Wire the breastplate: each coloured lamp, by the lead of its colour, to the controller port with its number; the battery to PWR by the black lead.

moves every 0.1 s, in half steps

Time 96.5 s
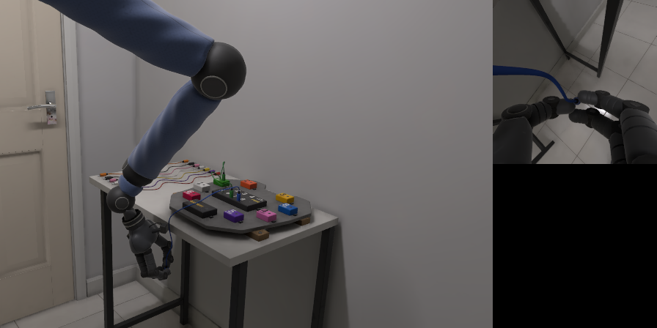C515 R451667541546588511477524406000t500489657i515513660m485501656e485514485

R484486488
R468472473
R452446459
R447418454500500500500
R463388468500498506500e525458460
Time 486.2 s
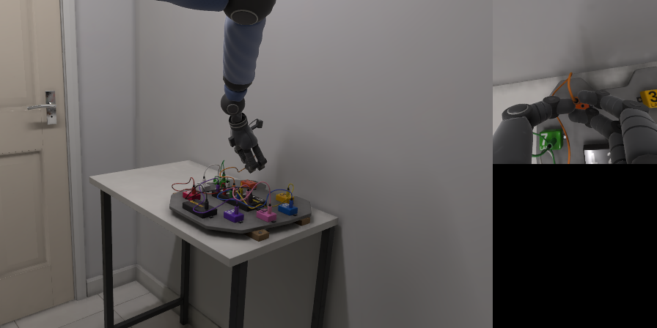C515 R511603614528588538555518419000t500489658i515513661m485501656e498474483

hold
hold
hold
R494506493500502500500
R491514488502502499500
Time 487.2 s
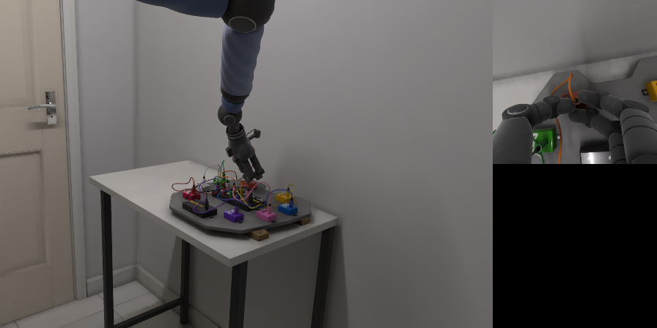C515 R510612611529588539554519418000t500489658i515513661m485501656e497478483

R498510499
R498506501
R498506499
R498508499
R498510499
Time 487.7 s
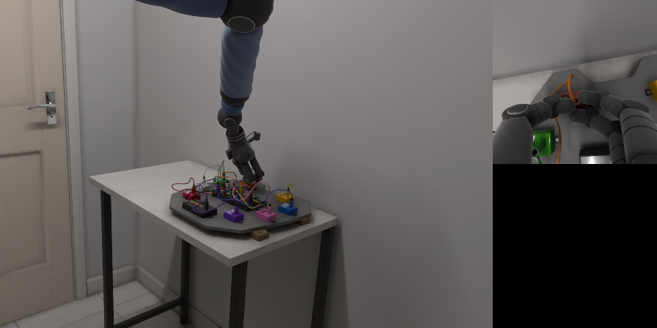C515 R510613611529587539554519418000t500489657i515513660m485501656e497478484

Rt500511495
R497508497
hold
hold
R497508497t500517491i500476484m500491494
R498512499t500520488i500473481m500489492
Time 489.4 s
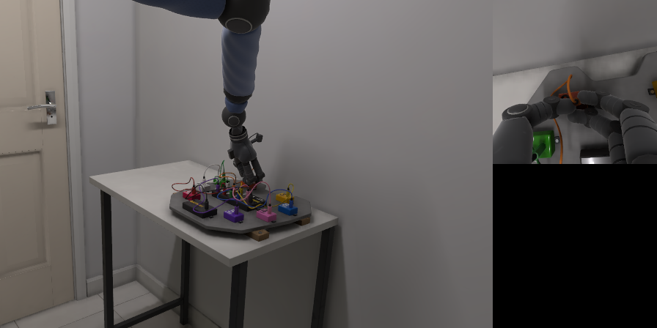C515 R510615612524592532553515417000t500490656i515513659m485499655e495479490

R495524489491500506500
R495524487493500504500
hold
hold
R494526485500500500500
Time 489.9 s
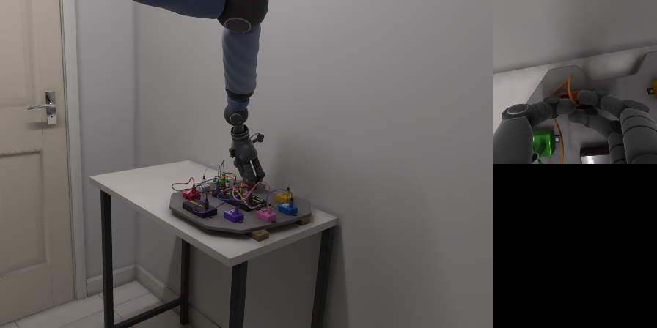C515 R510615612522593529553514416000t500490656i515513659m485499655e495478492

R493530483
R493534483500500500500
R493536483
hold
hold
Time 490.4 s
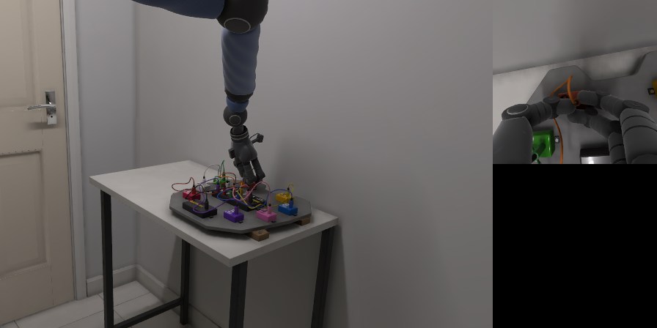C515 R510616612523592531553515416000t500490656i515513659m485499655e495479491

R496522491498500501500
R498508499500500500500
R498500499
R498492499
R498492499
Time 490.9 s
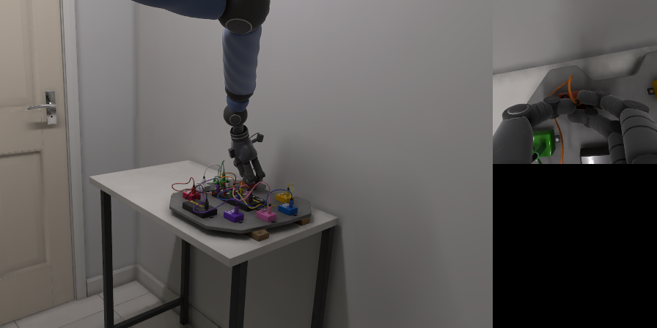C515 R510615612523592531553515416000t500490657i515513660m485499655e495478490

R498492499
hold
Rt500521484i500475486
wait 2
Rt500511492i500486493m500495496
Rt500500501i500499500m500499500
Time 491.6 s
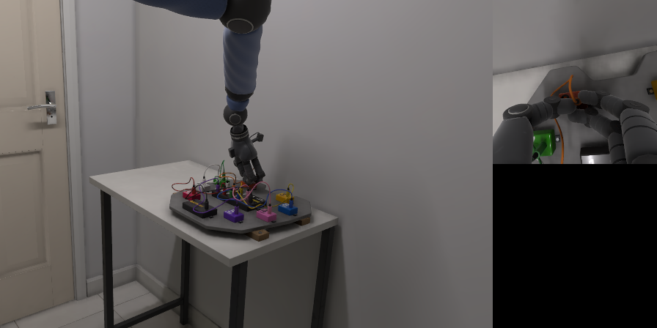C515 R510615612523592531553515416000t500491657i515514661m485500656e495478490

Rt500498500i500501500m500501500
Rt500497500i500502500m500503500
Rt500497499i500502499m500504499
Rt500494500i500505499m500512501
Ri500505499m500513503
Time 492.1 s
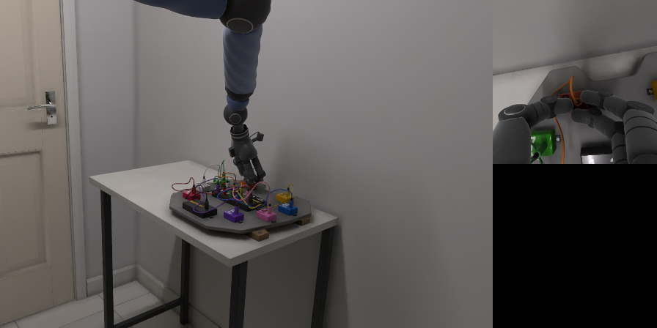C515 R510615612523592531553515416006t500485658i515519661m485507657e495478490

Rt500496501i500504499m500511503
Rt500498501i500499500m500507503
Ri500496500m500506503
Rm500506503
Rm500506503
Rm500506503
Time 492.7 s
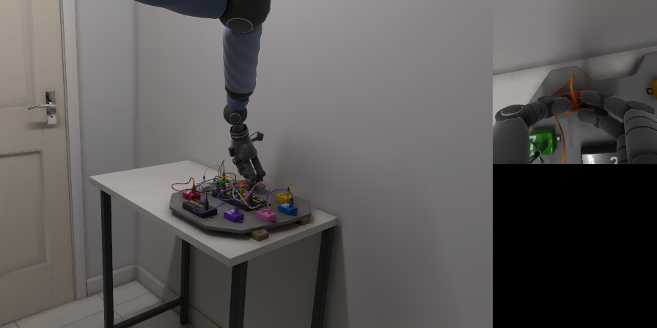C515 R510614612523592531553515416012t500481659i515518660m485515658e495478490

hold
Rm500506504
R497488495m500506504
R494470491m500507504
R483444475m500504502
R468420450m500498499
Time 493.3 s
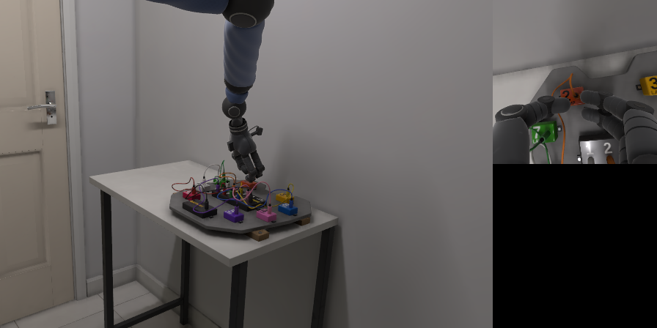C515 R508607609523592531553515416015t500481659i515518660m485522662e497475487

R447408433m500496498e519454429
R429410426m500496498
R413416430t500491500i500508500m500506499
R403424437t500483501i500517499m500516499
R398426444t500480507i500524512m500524512
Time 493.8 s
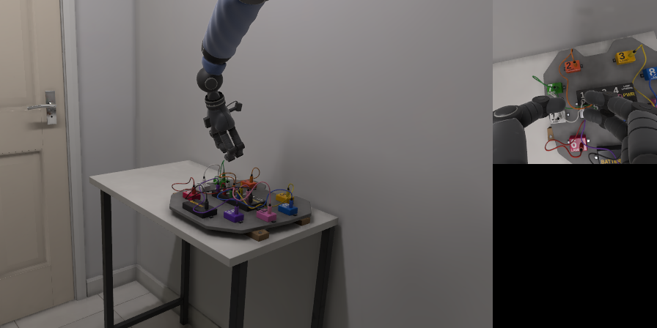C515 R489585591523592532553515416035t500470660i515528660m485528661e500465468

R398426444t500477516i500522516m500522516
R403430447t500483515e503474479
R414438454i500510508m500510508e503478487
R431452464m500505503e504482493
R452466475
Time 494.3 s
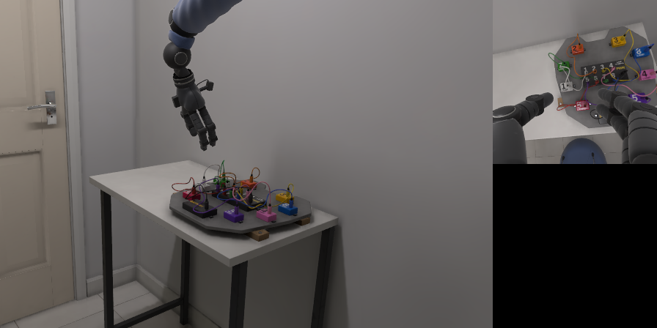C515 R468570579523592532553515417078t500450676i515550678m485550678e501459463

R473480484t500498500i500501500
R486490493
hold
hold
hold
hold
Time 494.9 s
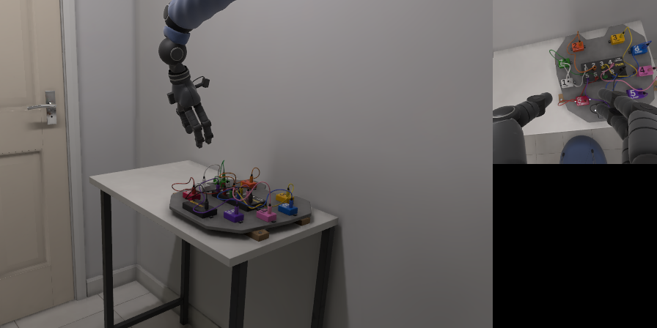C515 R466569578523592531553515416080t500448677i515551678m485550678e501458463

hold
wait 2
R496502509501506502500t500508493i500492493m500492493
R497510519501514502500t500512488i500488488m500488488
R500522531501528502500t500512486i500487484m500487484
R502530539499542502500t500512488i500488488m500488488
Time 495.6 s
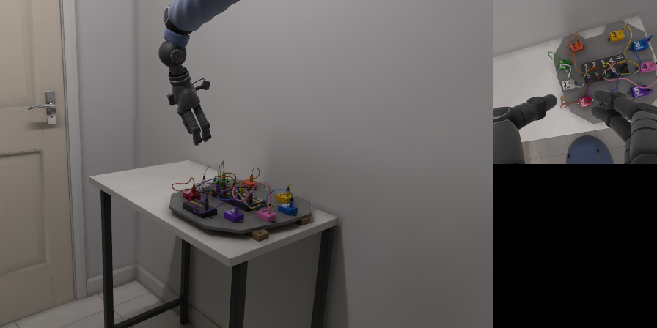C515 R466571582525593529544516411056t500460666i515538667m485538667e501460470

R501536543499552504500i500489493m500489493
R501540543501558502500t500506496i500489498m500489498e483518602
R501544537502560499500i500488500m500488500e478502607
R500546533502558499500t500503500i500489500m500489500e472482613
R502550531503550497500t500505501i500495500m500495500e473480602
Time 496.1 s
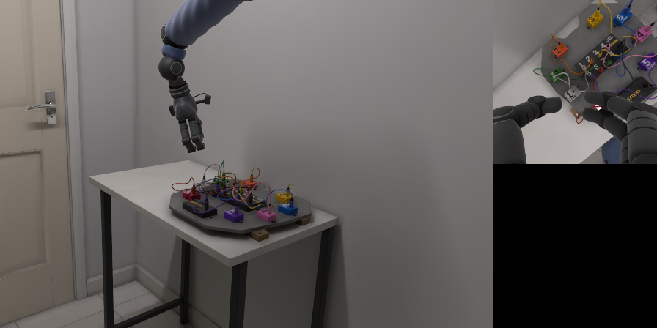C515 R468583592533593514495517402030t500469658i515522661m485521661e496461497

R503552526503540497500t500510500i500496499m500496499e473504579
R501558518501522498500t500503499
R501560512t500509495i500490496m500490496
R500554506t500504500i500499500m500499500
R499544502502500499500
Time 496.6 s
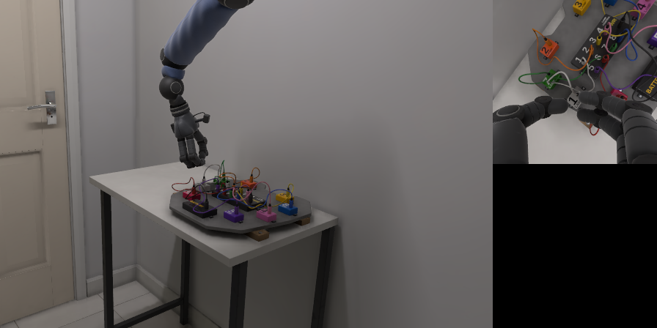C515 R469599597536593509477518404011t500480656i515514658m485514658e491466511

R496530501t500500501i500501501m500502501
R496520499t500508496i500493497m500493497
R496506501t500501501i500501501m500501501
R498500499t500500502
Ri500505502m500505502
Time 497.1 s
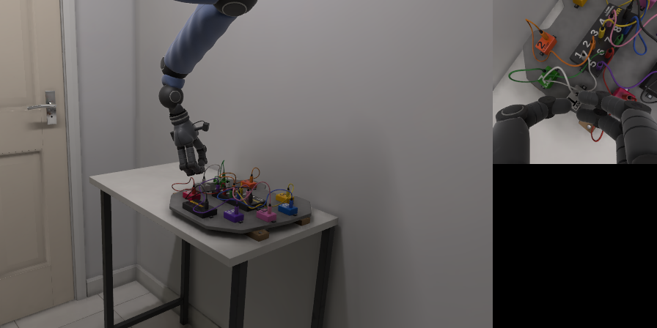C515 R468604597536593509477518404008t500483657i515514659m485514659e490469511

hold
hold
hold
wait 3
R501504502
R503512503
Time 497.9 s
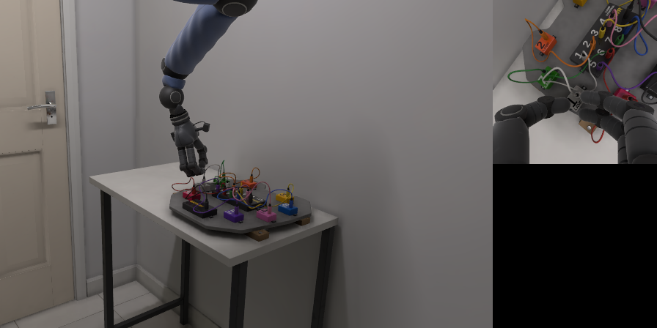C515 R469605597536593509477518404013t500481659i515517660m485517660e490469511

R505520503
R507524502
R507528502
R502526501e492516510
R498520501
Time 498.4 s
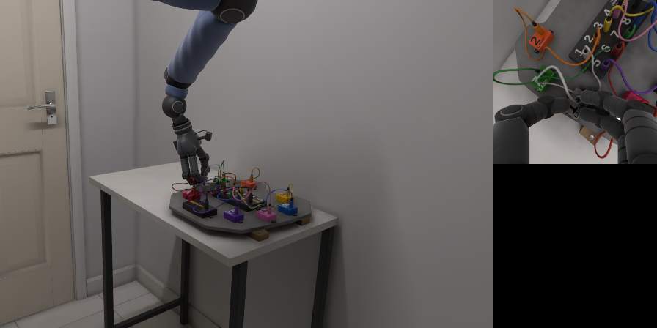C515 R471612598536593509477518404013t500481659i515517660m485517660e489473513

R498512499
R498506499
hold
hold
hold
Rt500506500i500496500m500497502
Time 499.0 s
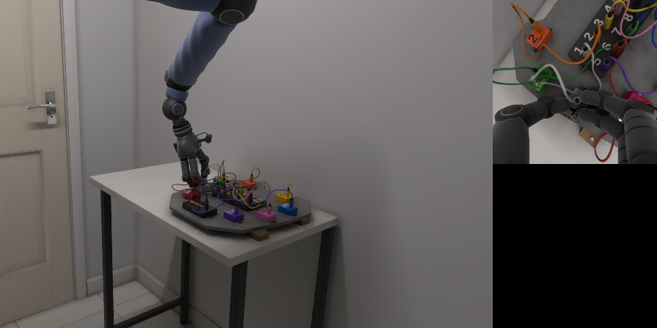C515 R471614598536593509477518404013t500481659i515518660m485517659e489473513

Ri500495500m500497501
Rt500506500i500499500m500496501
Rt500504500m500496501
Rt500499500i500501499m500496501
Rm500496501
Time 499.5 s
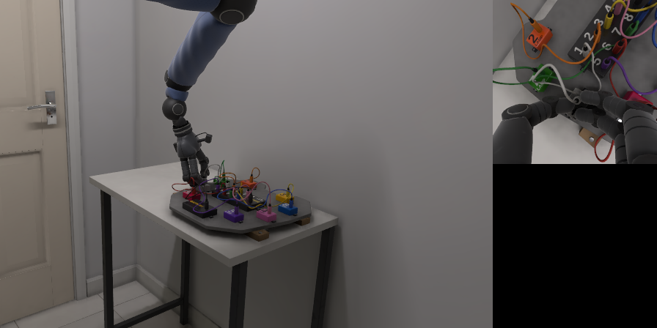C515 R471614598536593509477518404004t500488659i515517661m485512659e489473513

Rm500496501
Rm500496501
Rm500496501
Rm500496501
R496498499m500496501
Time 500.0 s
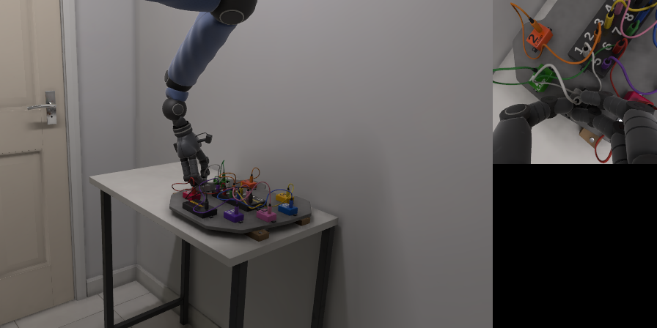C515 R471614598536593509477518404002t500486659i515518660m485504659e489474513

Rt500505497i500496498m500498499
Rt500511493i500491496m500495496
Rt500515491i500487494m500492494
Rt500512493
Ri500485493m500492495
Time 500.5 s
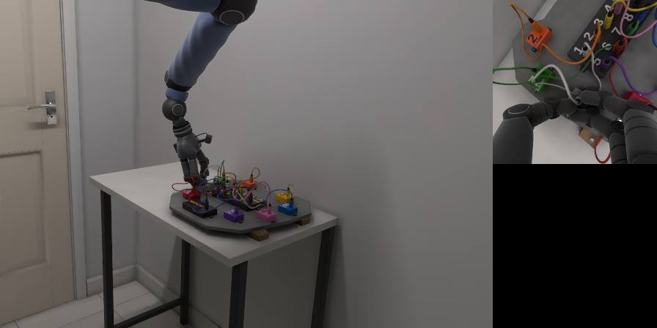C515 R471614598536593509477518404000t500491656i515517660m485501657e489474513

Rt500511494
Rt500514491i500482491m500490494
R496500499t500519486i500477487m500486491
R498502499t500520485i500477486m500485490
R496504499i500476486
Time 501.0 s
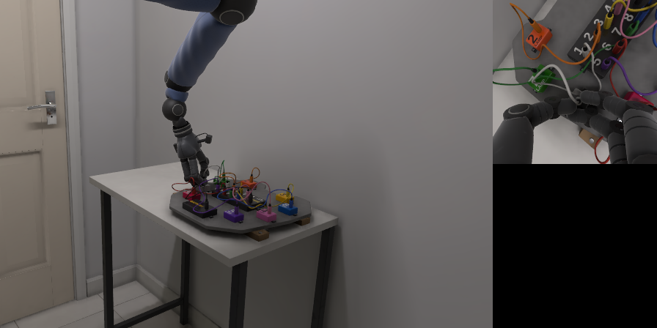C515 R471614598536593509477519404000t500491656i515517660m485499657e489474513

R496508499t500520486
R494510500
R494510500i500476486
R493510498t500521485i500478488
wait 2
R491512498499500504500
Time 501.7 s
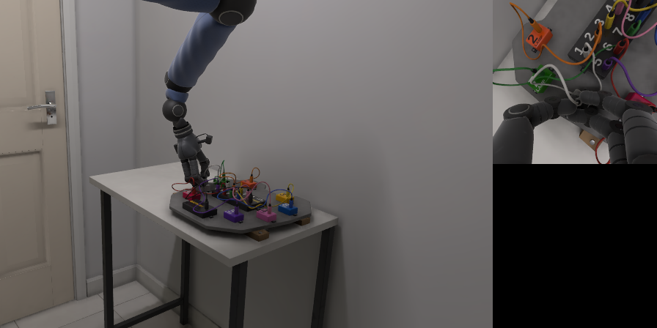C515 R471615598537593509477518404000t500492656i515516660m485499656e489474513

R491514498498500509500
R489516497499500511500
R489516497499500511500
R489518497498500509500
R487520497498502507500
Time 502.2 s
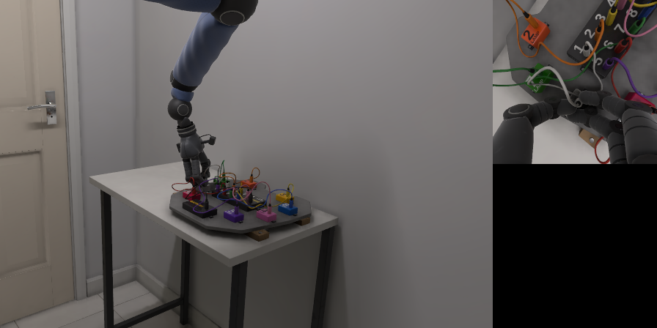C515 R471615598530595507476515404000t500492655i515515659m485499656e489474511

R487520497499500504500
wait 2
R484522496
R482524496
R482528496
R482530496
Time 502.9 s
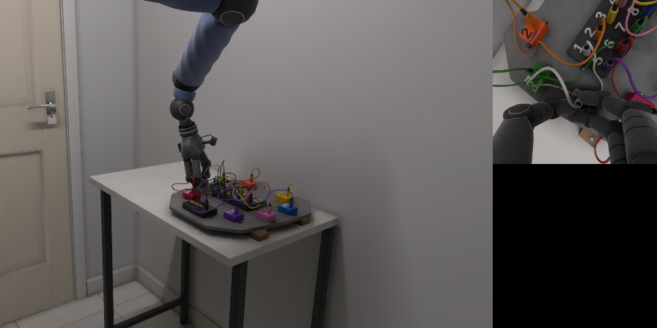C515 R471616598528596507476514404000t500492655i515515658m485498655e490474511

R482530496
hold
R482530496
hold
R484528496
R489518499
R496506499
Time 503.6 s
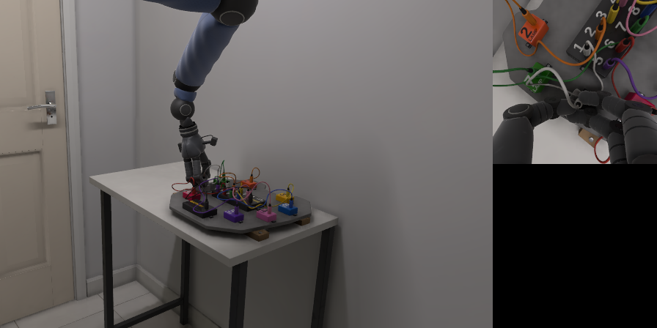C515 R472616598528596507476514404000t500492655i515515658m485498655e490474511

R498498499
R498492499
R496492499
R496492499
R496492499500500500500
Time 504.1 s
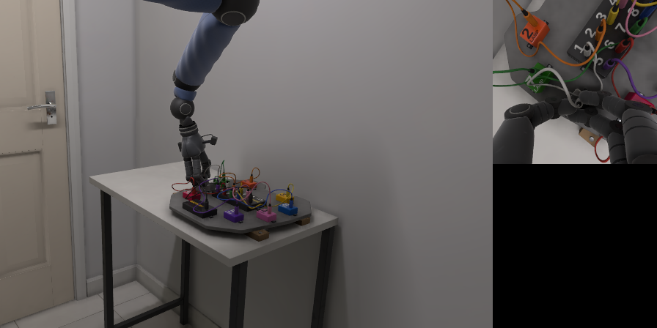C515 R472615598528596507476514404000t500493656i515515659m485499656e490474510

Rt500519486m500487491
Rt500517488i500482491m500489493
Rt500514491i500484493m500491495
Rt500511493i500487494m500494496
Rt500509495i500488495m500495498
Rm500495497
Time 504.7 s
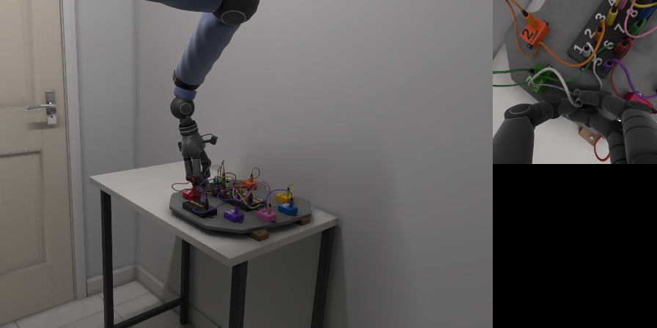C515 R472615598528596507476514404000t500492657i515516660m485500658e490474510

hold
hold
R499496498
hold
Rt500511493i500487494m500493496
Rt500514491i500485492m500491494
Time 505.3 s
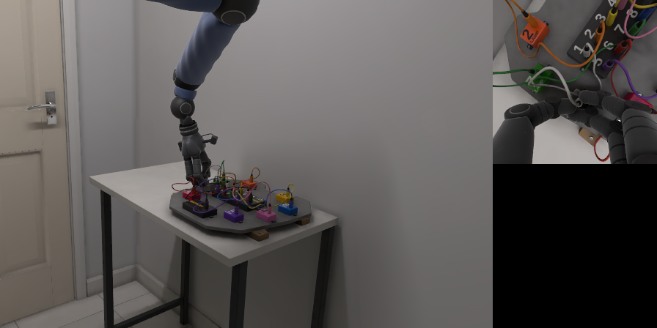C515 R472615598528596507476514404000t500492658i515516661m485500658e490474510

Rt500516489i500483491m500489493
Rt500519486i500480489m500486491
R498494499t500521484i500478487m500485489
Rt500522483i500477486m500484488
Rt500519486i500479488m500487491
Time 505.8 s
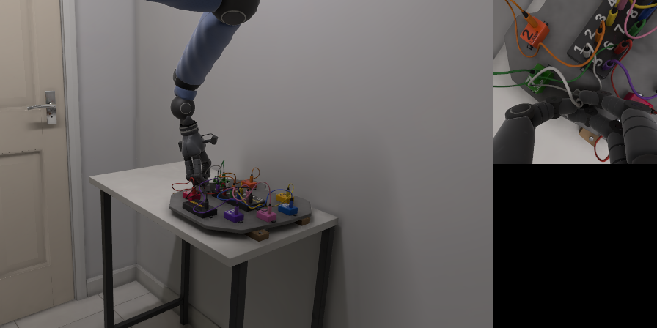C515 R472615598528596507476514404000t500493657i515515661m485499658e490474510

Rt500516488i500482490m500489493
Rt500513491i500484492m500491495
Rt500510494i500487494m500494497
Rt500509494i500488494
hold
Rt500508494i500489494m500496497
Rt500501497i500494496m500505499
Rt500492500i500500498m500514501
Rt500490501i500502499m500517502
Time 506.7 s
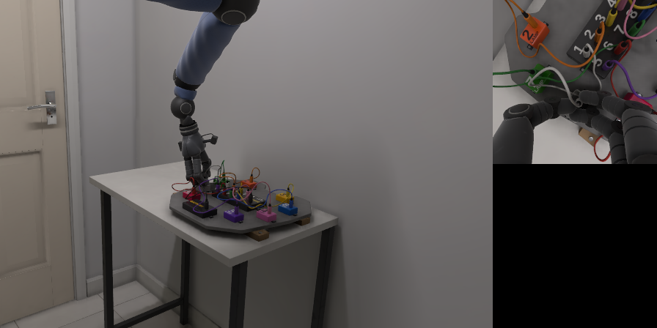C515 R472614598528596507476514404000t500491657i515516661m485502658e490474510

Rt500490501
Ri500502500
Rt500498500m500505501
Rm500504501
hold
R498498499i500499500m500503502
Rt500501500m500503502
hold
Rm500503502
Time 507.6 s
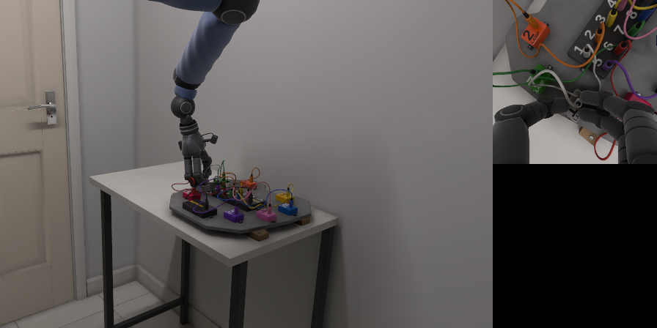C515 R472614598528596507476514404013t500481658i515517660m485517659e490473510

R495488497
R489470497m500503503
R472446495m500501501e504474499
R447422489m500498499e503464503
R439404487500494500500e507454496
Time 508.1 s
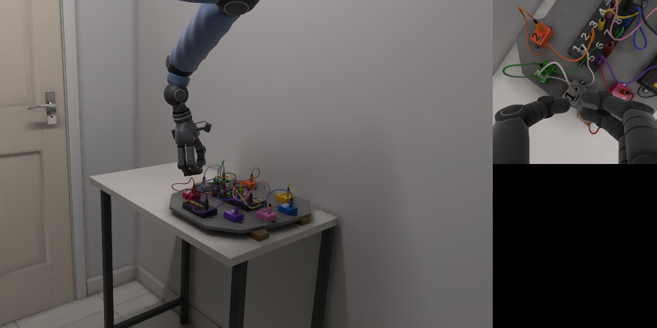C515 R465602597528596507477514404014t500481658i515517660m485519661e491468509

R449394488500484500500e512450482
R491402498502472499500e517450461
R549426514501464498500
R593454525501456498500
R610476531503454497500
